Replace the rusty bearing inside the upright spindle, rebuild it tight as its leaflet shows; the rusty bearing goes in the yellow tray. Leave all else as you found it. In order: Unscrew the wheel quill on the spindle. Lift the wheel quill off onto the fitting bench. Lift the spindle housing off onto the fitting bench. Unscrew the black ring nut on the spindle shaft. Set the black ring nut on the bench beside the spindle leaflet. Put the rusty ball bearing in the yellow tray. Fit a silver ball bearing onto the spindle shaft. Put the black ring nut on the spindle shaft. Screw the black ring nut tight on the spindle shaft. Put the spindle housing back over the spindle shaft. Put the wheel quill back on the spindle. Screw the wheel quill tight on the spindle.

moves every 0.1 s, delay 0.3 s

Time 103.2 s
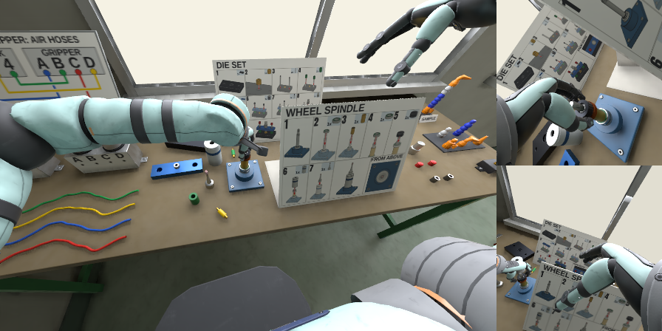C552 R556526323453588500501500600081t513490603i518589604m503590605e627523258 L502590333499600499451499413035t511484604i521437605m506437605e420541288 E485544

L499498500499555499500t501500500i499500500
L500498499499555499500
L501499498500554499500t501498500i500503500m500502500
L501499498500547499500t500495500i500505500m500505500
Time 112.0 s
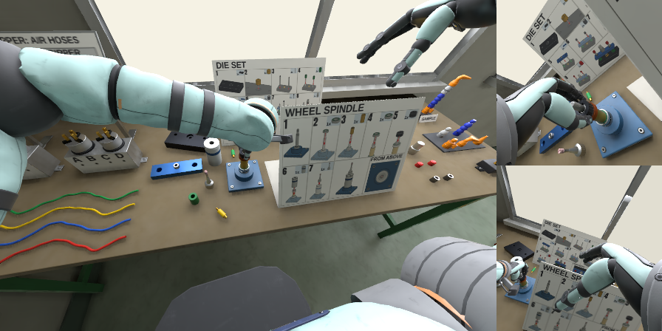C552 R555526324453588500501500600081t513490603i518589604m503590605e626523258 L502590333501600500538500408026t511480604i520442605m506441605e443520288 E485544

L498499499500550500500t500503500i500497500m500497500
L499499499500554500500t500503500i500497500
L499499499500555500500m500499500
L499498499500555500500t501501500
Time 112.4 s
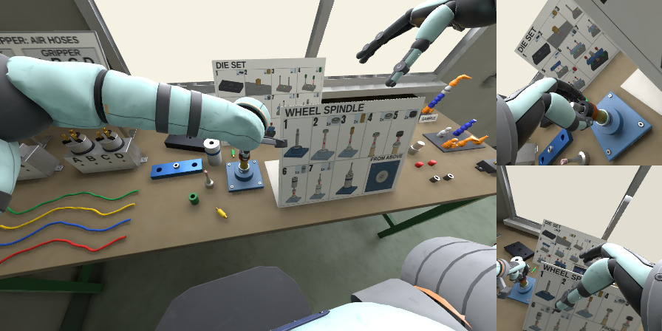C552 R555526324453588500501500600081t513490603i518589604m503590605e626523258 L502590333500600500490500400031t511483604i520439605m506438605e430526289 E485544

L499498499500555499500t502500500
L499498500500555499500
L499499500500555499500
L500499500499555499500
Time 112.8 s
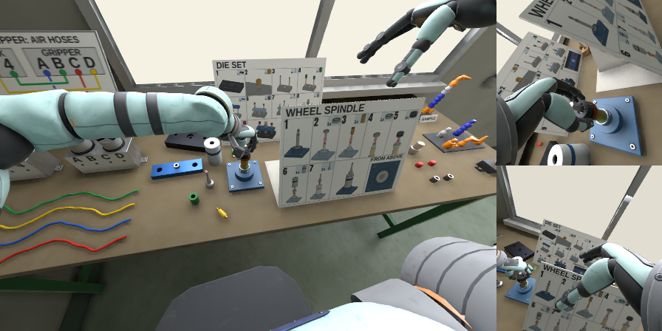C552 R556526324453588500501500600081t513490603i518589604m503590605e626523258 L502590333499600500420499440035t511484604i520437605m506437605e417539287 E485544

L500498499499555499500t500498500i500502500m500502500
L500498498499547499500t500495500i500505500m500505500
L501498498500535499500
L500498498500509500500t500495500i500505500m500505500
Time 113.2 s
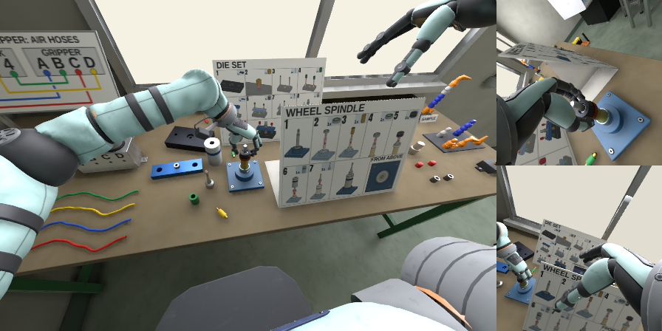C552 R556526323453588500501500600081t513490603i518589604m503590605e627523258 L502590333499600500402499518034t512484604i520437605m506438605e427551290 E485544

L499499497500481501500t500498500i499501500m500501500
L498499498500461500500t501491498i499504499m500503499
L498498498500450500500t503484496i499507498m499506497e461489492
L499498498500446500500t504481494i499509497m499509496
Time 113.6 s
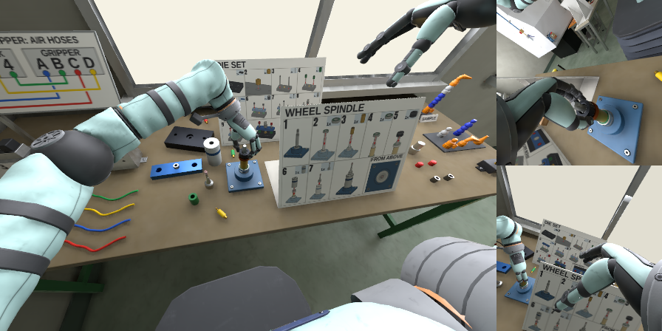C552 R555526323453588500501500600081t513490603i518589604m503590605e626523258 L502590333500600500406500533028t511482605i520442606m506442605e431551291 E485544

L500498498500445499500t503481495i499511497m499511496
L500498498501445499500t503482495m500510497
L500497498501445499500
L500497498500445499500
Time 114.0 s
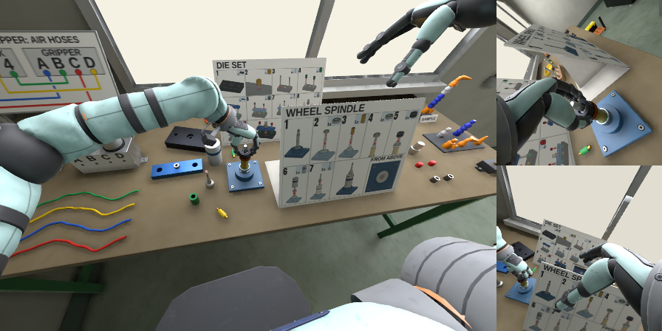C552 R556526323453588500501500600081t513490603i518589604m503590605e627523258 L502590333499600500410499457025t512479604i521442605m505442604e418542288 E485544

L500498498500445499500t504482495
L500498499501445500500
L501497499501446501500t504485496i498508498m500507497
L500497499501453501500t501494499i499503499m500503499
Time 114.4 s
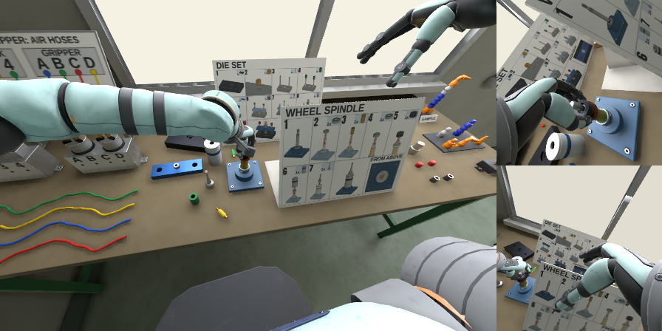C552 R556526324453588500501500600081t513490603i518589604m503590605e626523258 L502590333500600499471499404024t511479604i521442605m505443605e426527288 E485544

L500498499501465501500t499500500i500499500m500499500
L500498499501490501500t500501500i500499500m500499500
L499498499501517500500t501502500i500498500m500498500
L499498499500538500500t501502500i500497500m500498500
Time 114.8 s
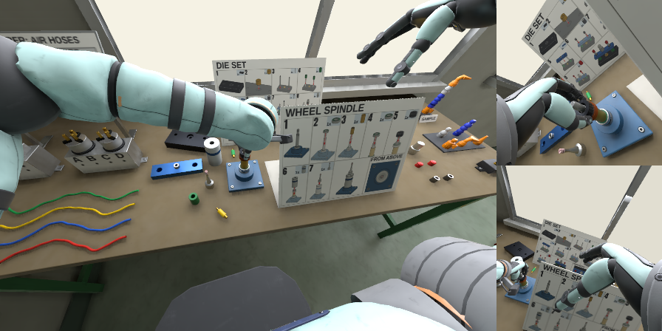C552 R555526324453588500501500600081t513490603i518589604m503590605e626523258 L502590333500600500538500407026t510480604i521442605m505442605e444518287 E485544

L499498499500550500500t500503500i500497500m500497500e452522501
L498498499500554499500m500498500
L499499498500555499500t501502500
L499499499500555499500i499499500
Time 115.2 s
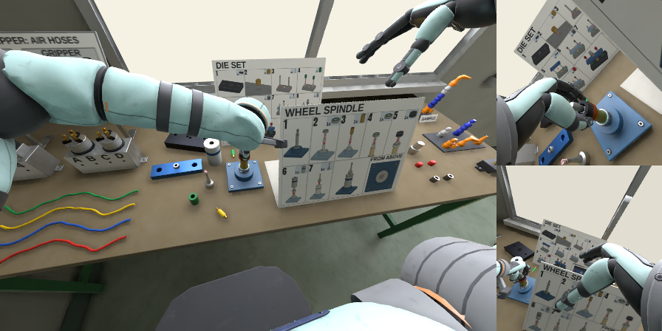C552 R555526324453588500501500600081t513490603i518589604m503590605e626523258 L502590333500600500490500400031t511483604i521439605m505439605e431524288 E485544

L499498500500555499500
L500498500500555499500t501500500
L500498500500555499500
L500499500500554499500
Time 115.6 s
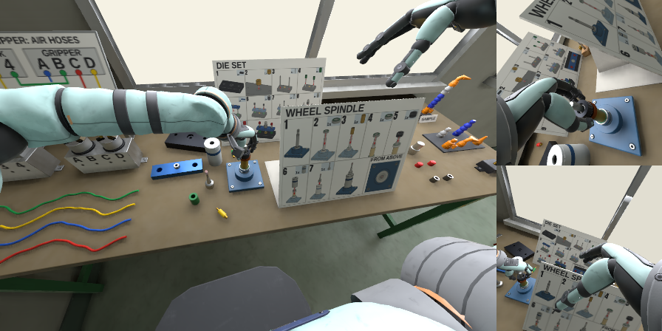C552 R556526324453588500501500600081t513490603i518589604m503590605e627523258 L502590333499600500420499440034t512484604i520438605m505438605e418537287 E485544

L500499499499553499500t501498500i500501500m501502500
L500498498499547499500t500495500i500504500m501505500
L500498497500537499500
L500498497500521500500t500496500i500504500m500505500
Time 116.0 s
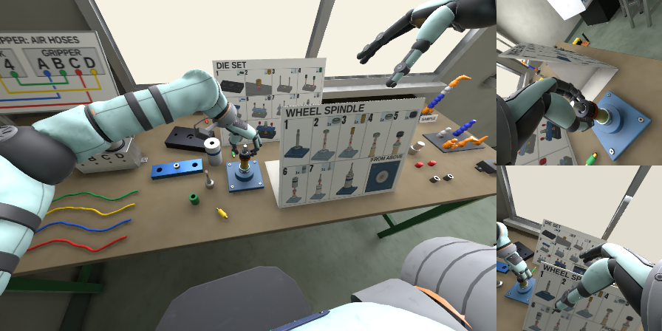C552 R556526324453588500501500600081t513490603i518589604m503590605e627523258 L502590333500600500402500518034t512484604i520437605m505438605e427550290 E485544

Lt500501500i500504500m499500500
Lt501494499i500502500m500502499
Lt501487497i499504499m500505498
L499499499500499500500t501485497i499505499m500507498
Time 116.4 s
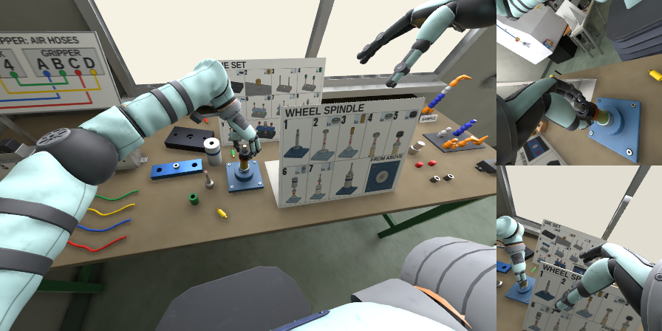C552 R555526323453588500501500600081t513490603i518589604m503590605e626523258 L502590333501600500414501551028t513482605i520441605m506442606e437550291 E485544

L500499498500488500500t501487497e490507499
L500499498500474501500i499506499m500507498
L499499499500460500500t501486497i499506499
L499499499500450500500t502484496i499507499m500508498
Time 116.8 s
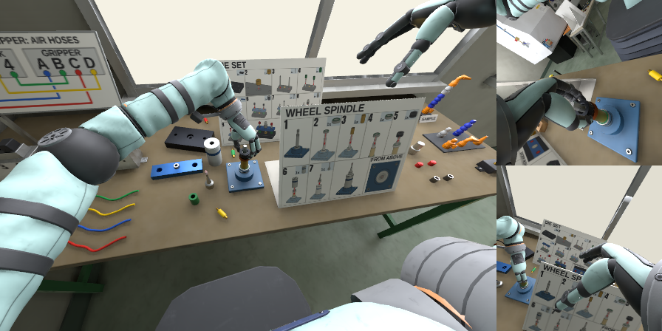C552 R555526323453588500501500600081t513490603i518589604m503590605e626523258 L502590333500600500410500544026t513480604i520442605m505442605e435551291 E485544

L499499498500446500500t502482495i499508498m499509497
L499499498501446499500t502481495
L499499498501446499500e492469497
L499499498500445500500i499508498
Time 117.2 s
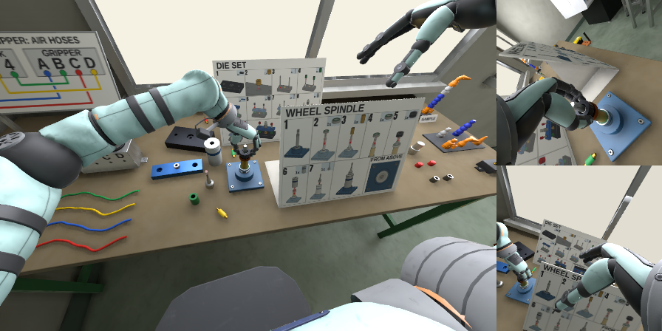C552 R556526324453588500501500600081t513490603i518589604m503590605e627523258 L502590333499600499403499476025t512480604i520442605m506442605e420548288 E485544

L500498499500445500500
L500498499501445500500
L499499499501445500500
L499498499501446501500t503485496i499507498m500508497
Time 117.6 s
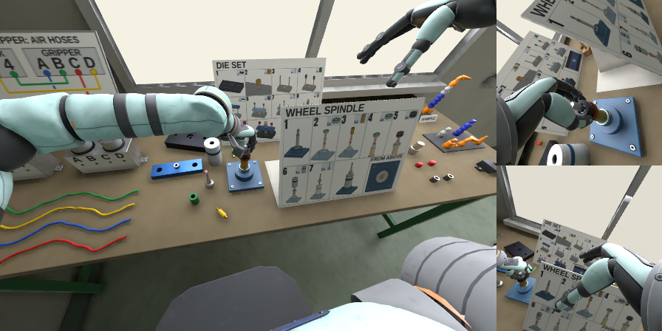C552 R556526324453588500501500600081t513490603i518589604m503590605e627523258 L502590333500600499452499412025t511479604i520442605m505442605e421534288 E485544

L500498499501453501500t501494499i500503499m500503499
L500498499501465501500t500501500i500499500m500499500
L499498499500491501500t500501500m500499500
L499498499500518501500t501502500i500498500m500499500
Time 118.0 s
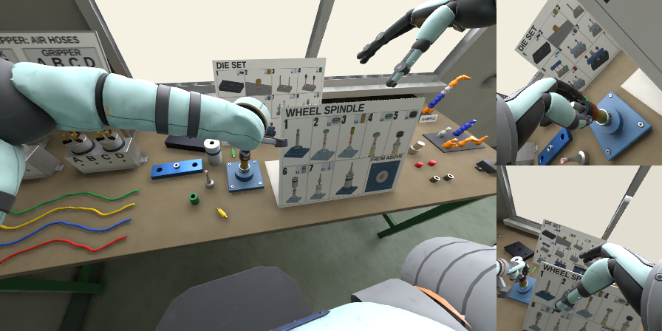C552 R555526324453588500501500600081t513490603i518589604m503590605e626523258 L502590333501600500528500404025t511479604i520442605m505442605e439523289 E485544

L498499499500538501500t501502500i500498500m500498500
L498499499500549500500t500504500i500496500m500497500
L498498499500554500500t500503500i500498500m500497500
L499499499500555500500m500498500
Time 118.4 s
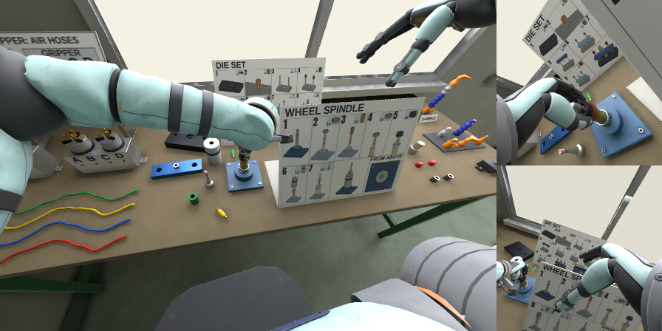C552 R555526324453588500501500600081t513490603i518589604m503590605e626523258 L502590333500600500510500401030t511482604i520440605m505440605e434525289 E485544

L499499499500555499500t501501500
L499499499500555499500t501500500
L499498500500555499500
L499498500500555499500
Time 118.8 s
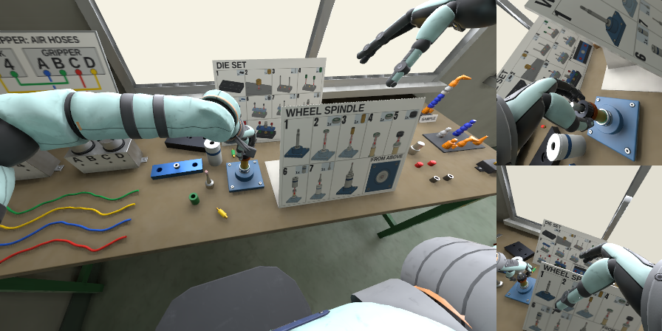C552 R556526324453588500501500600081t513490603i518589604m503590605e627523258 L502590333499600500434499425035t511484604i520437605m505437605e418538288 E485544

L499499500499554499500
L500499499499554499500t501498500i500502500m500503500
L501498498499547499500t501495500i500505500m500505500
L501498497500535500500m500505500
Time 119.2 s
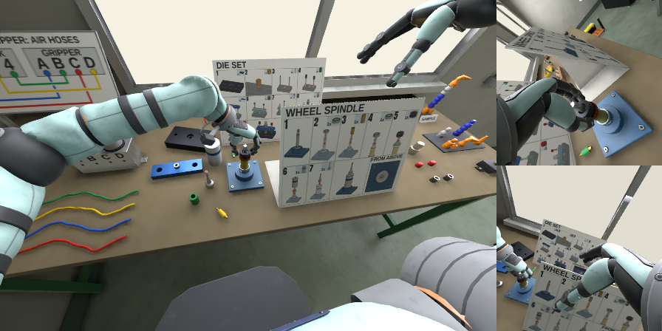C552 R556526324453588500501500600081t513490603i518589604m503590605e627523258 L502590333499600500400499498035t512484604i520437605m505437605e423550289 E485544

L500498497500509500500t500495500i500505500m500505500
L499498498500482500500t500498500i499501500m500501500
L498499498500462501500t500490498i499503499m500504498
L498499498500450501500t502483496i499507498m500507497e461488492
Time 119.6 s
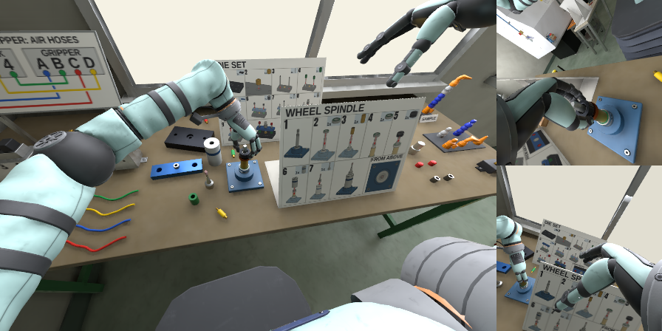C552 R555526323453588500501500600081t513490603i518589604m503590605e626523258 L502590333501600500410501543028t513482605i520442605m505442606e434552291 E485544

L499499499500445500500t503481494i499509497m500509496
L500498499500445499500t503482495i499511498m500510497
L500498498500446499500t503482495
L500498498501446499500
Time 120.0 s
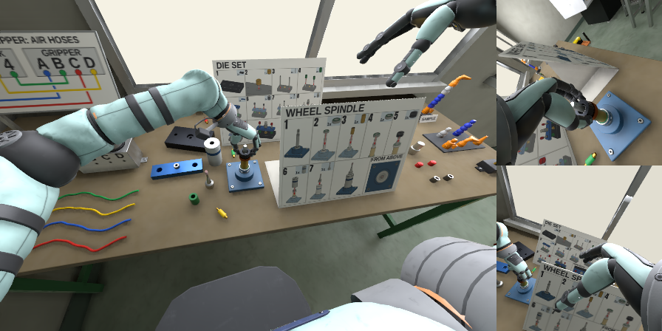C552 R555526323453588500501500600081t513490603i518589604m503590605e627523258 L502590333499600500403499476025t512479604i520442605m505442605e420547288 E485544

L500498498501445500500t504482495i498510497
L500498498500444500500
L500498498501444500500
L500498498501445501500t504485496i499508498m499508497
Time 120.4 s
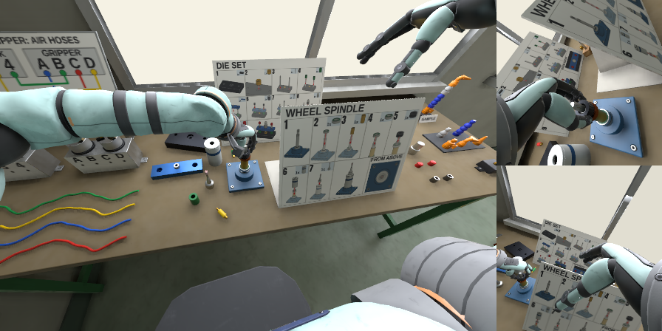C552 R556526324453588500501500600081t513490603i518589604m503590605e627523258 L502590333500600500452499413025t511479604i521442606m506443605e422531288 E485544

L500498499501453501500t501494499i500503499m500503499
L500498499501465501500t499500500i500499500m500499500
L500498499501491501500t500501500
L499498499500518501500t501502500i500498500m500498500
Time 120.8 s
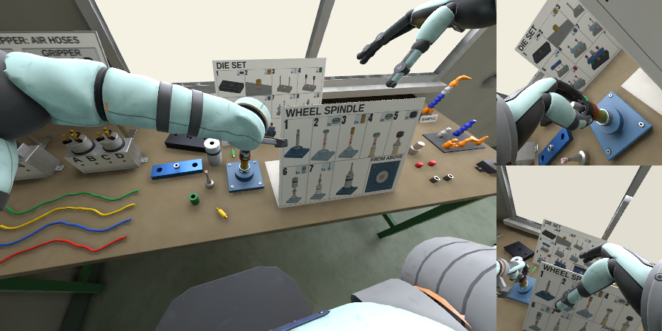C552 R556526324453588500501500600081t513490603i518589604m503590605e626523258 L502590333501600500528500404025t512480604i520442605m505443605e441520288 E485544

L498499499500538500500t501502500i500498500m500498500
L498499499500549500500t500504500i500496500m500497500
L499498498500554500500t500503500i500497500m500497500
L500498499500555499500t500502500
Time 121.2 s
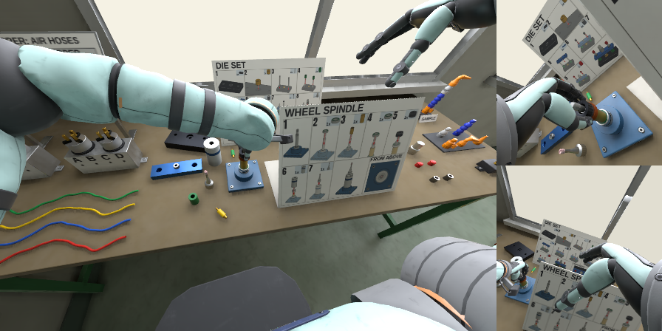C552 R555526324453588500501500600081t513490603i518589604m503590605e626523258 L502590333500600500510500401030t511482604i520440605m505440605e435523288 E485544

L499499499500555499500t501500500
L499499500500555499500
L499498500500555499500t501500500
L499498500500555499500
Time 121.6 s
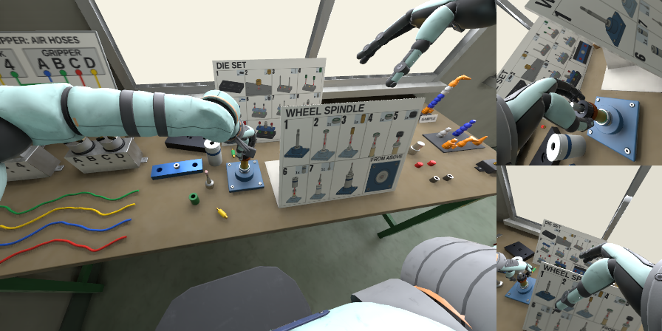C552 R556526324453588500501500600081t513490603i518589604m503590605e627523258 L502590333499600500434499425035t511484604i520437605m505437605e419535288 E485544

L500499500499555499500
L500499499499554499500t501498500i500502500m500503500
L501499497499546499500t501495500i500505500m500505500
L501498497500536500500m500505500
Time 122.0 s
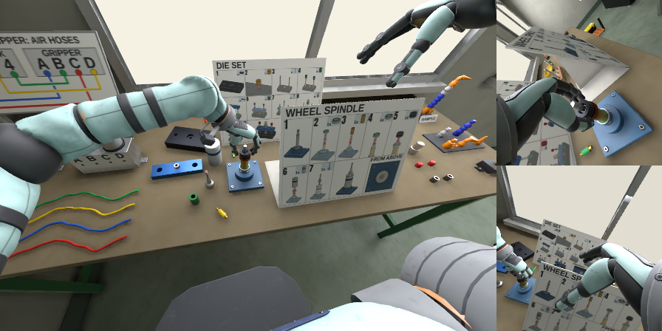C552 R556526324453588500501500600081t513490603i518589604m503590605e627523258 L502590334499600500400499498035t512484604i520437605m505437605e423549289 E485544

L500498498500521500500t500495500i500505500m500505500
L499498498500508500500t500499500i499501500m500501500
Lt500491498i499504499m500504498
L499499498500500501500t500484496i499507498m500507497
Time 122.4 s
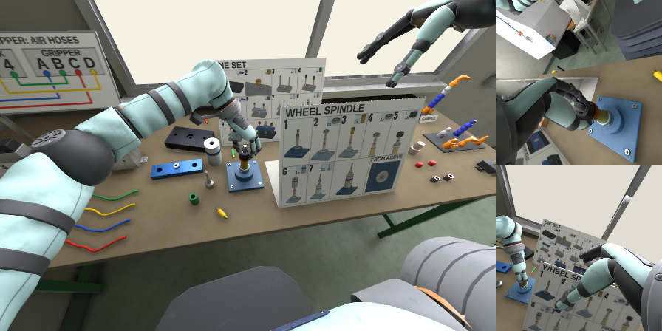C552 R555526323453588500501500600081t513490603i518589604m503590605e626523258 L502590333501600500413501550028t513481605i520441605m505441606e437551291 E485544

L499499498500498501500t501481494i499509497m500509496
L500498498500487500500t500481495i499509498m500510497
L500498498500474500500i499509498
L499498498500461500500e463496494
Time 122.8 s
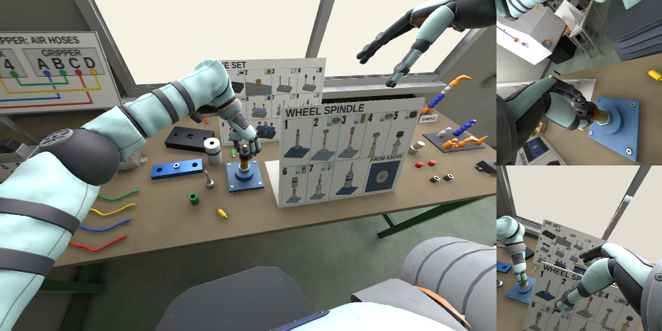C552 R555526323453588500501500600081t513490603i518589604m503590605e626523258 L502590333500600500414500550025t513479604i520442605m505442605e437551291 E485544

L499498499500451500500
L499498499500446500500
L499498499500445499500
L499498499501446499500t503482495
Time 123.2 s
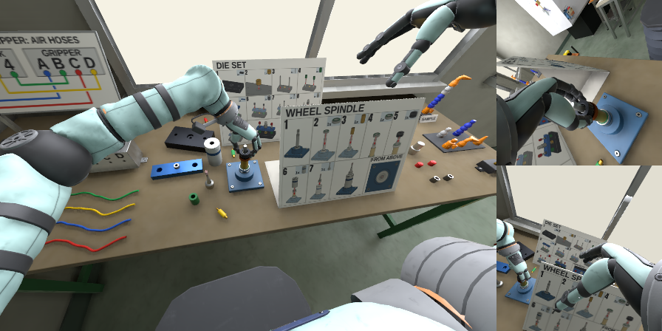C552 R555526323453588500501500600081t513490603i518589604m503590605e627523258 L502590333499600500400499497025t512479604i521443605m505442605e423548289 E485544

L499498498501446499500
L500498498500445499500
L500498499500445500500
L499498499500445501500t505482494
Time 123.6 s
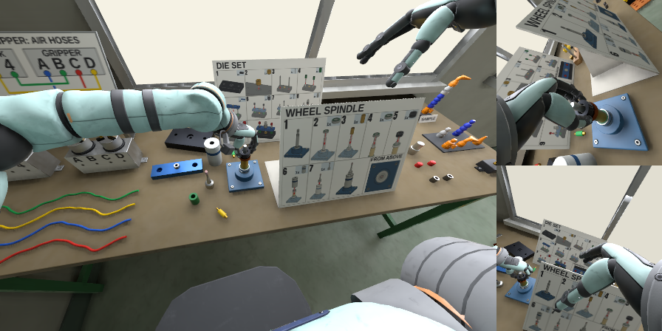C552 R556526324453588500501500600081t513490603i518589604m503590605e626523258 L502590333500600500435500424025t511479604i521443605m505442605e419532287 E485544

L500498499501446501500t504485496i499506498m500508497
L500498499501453501500t501494499i499503499m500503499
L499498499501465501500t499500500i500499500m500499500
L499498499500491501500t499501500i500499500m500499500
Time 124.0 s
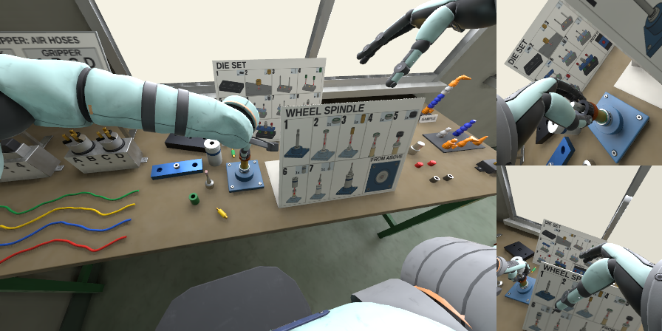C552 R556526324453588500501500600081t513490603i518589604m503590605e626523258 L502590333501600500511500401025t512479604i521443605m505442605e437520288 E485544

L499498499500518501500t500501500i500498500m500498500
L499498498500538500500t500502500i500498500m500498500e464514503
L498498498500549500500t500503500i500496500m500496500
L498498499500554500500t500503500m500497500
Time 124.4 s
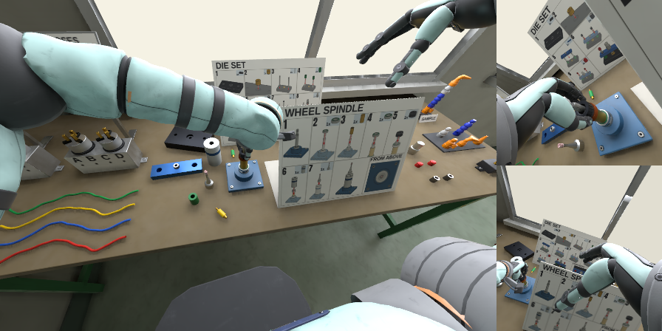C552 R555526324453588500501500600081t513490603i518589604m503590605e626523258 L502590333500600500527500404029t511482604i521441605m505440606e441518287 E485544

L499499499500555500500i500498500
L500499499500556500500t501501500
L499499500500556499500
L499498500500555499500t501500500i499500500
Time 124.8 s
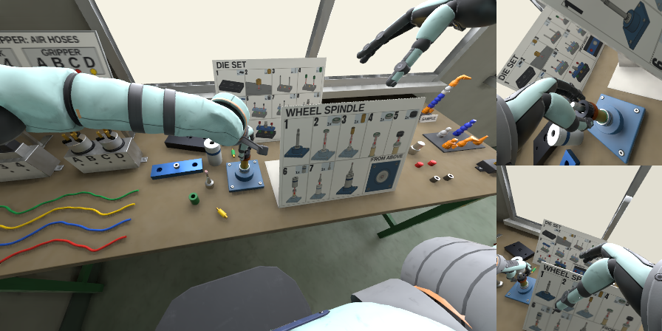C552 R555526323453588500501500600081t513490603i518589604m503590605e627523258 L502590333499600500451499413035t511484604i521438605m505437606e423529287 E485544

L499498500500555499500t501500500
L500499499499555499500
L500499499499554499500t501497500i500501500m500503500
L500498498499547499500t501495500i500504500m500506500
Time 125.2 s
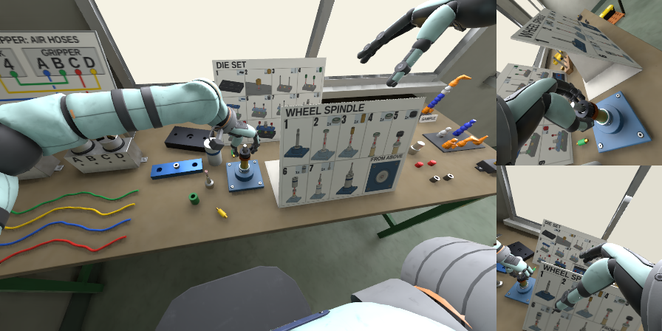C552 R556526323453588500501500600081t513490603i518589604m503590605e627523258 L502589333499600500403499477035t512485604i520438605m505437606e419544288 E485544

L501498497500536499500e540508505
L500498498500510500500t500495500i500504500m500506500
L499499498500482500500t500501500i500504500
L498499498500461500500t500497499i500501500m500502499
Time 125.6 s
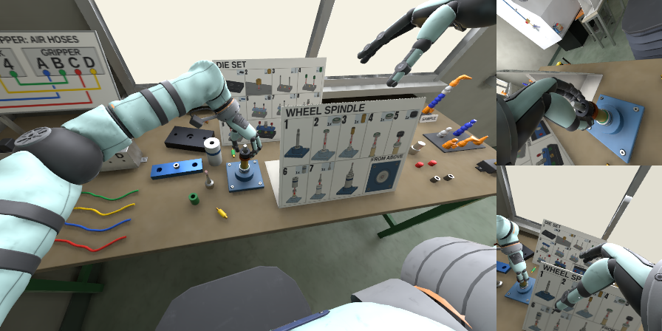C552 R556526323453588500501500600081t513490603i518589604m503590605e626523258 L502590333501600500410500544029t513481605i520440605m505441606e435551291 E485544

L498499498500450500500t502489498i499503500m500505498
L498499498500446500500t503481495i499506498m499508496
L499498498500445499500t503481495i499508498m499510496
L500498498500445499500t503481495i499510498m499512496
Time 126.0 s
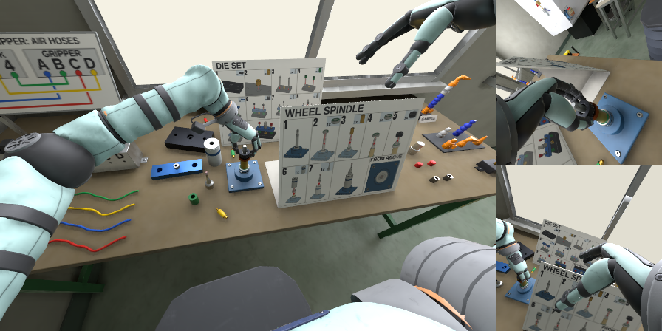C552 R555526324453588500501500600081t513490603i518589604m503590605e626523258 L502590333499600500400499497027t512481604i520441605m506442606e422550289 E485544

L501498498500446499500i499510498
L501498498500445500500
L500498498501445500500
L500498498501445500500
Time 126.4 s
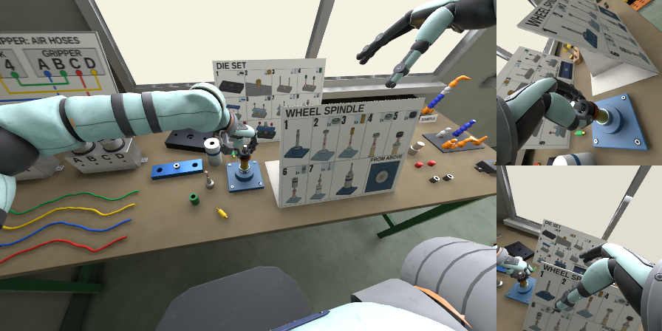C552 R556526324453588500501500600081t513490603i518589604m503590605e627523258 L502590333500600499435499424025t512479604i520442605m505443605e419535287 E485544

L501498499501446501500t502485496i499507498m500508497
L501498499501453501500t501494499i500503499m500503499
L500498499501464501500t500501500i500499500m500499500
L500498499500491501500i500498500m500499500
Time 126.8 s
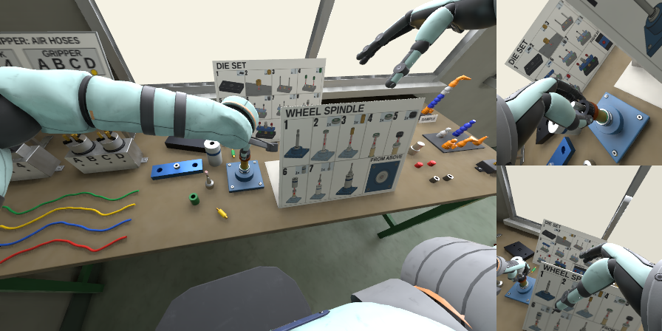C552 R556526324453588500501500600081t513490603i518589604m503590605e627523258 L502590333501600499511499401025t512480604i520442605m505443605e435523289 E485544

L499498499500518501500t501501500i500498500m500499500
L498499499500538500500t501502500i500497500m500498500
L498499498500549500500t500503500i500497500m500497500
L499498498500554500500
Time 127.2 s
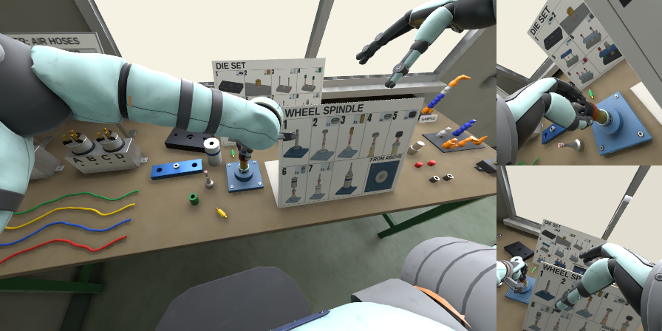C552 R555526324453588500501500600081t513490603i518589604m503590605e626523258 L502590333500600500527500404029t512482605i520440605m505440606e439521288 E485544

L499498499500555499500t500502500m500498500
L499499500500555499500
L500499500500555499500
L500498500500554499500m501500500
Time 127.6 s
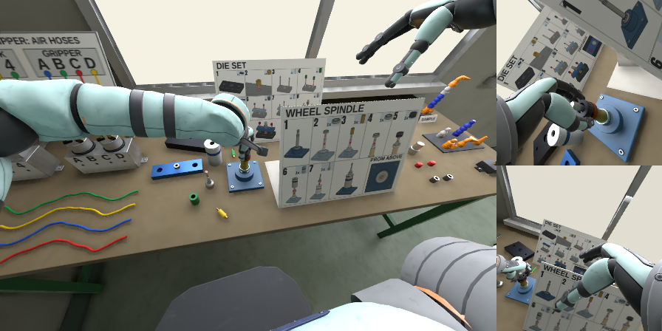C552 R555526324453588500501500600081t513490603i518589604m503590605e627523258 L502590333499600499451499413034t512484605i520437605m505438606e421533288 E485544

L499498500500554499500
L499499499499555499500
L500499498499554499500t500497500i500502500m500503500
L501498498499547499500t500495500i500505500m500506500
